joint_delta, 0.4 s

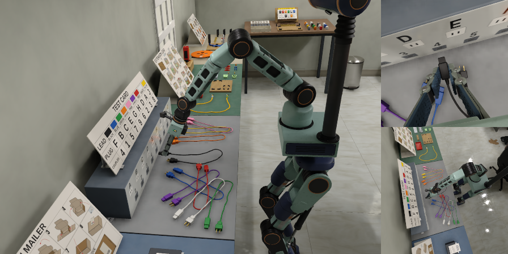R joints -22 43 -18 104 39 12 -26, 634 68 98, 43 0 -90, 0 -100 0, 20. Torso joints 387. Base. Camera 260 1380 968, 16 -86 -48, -99 -15 -7

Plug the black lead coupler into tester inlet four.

R532564539449511470495480
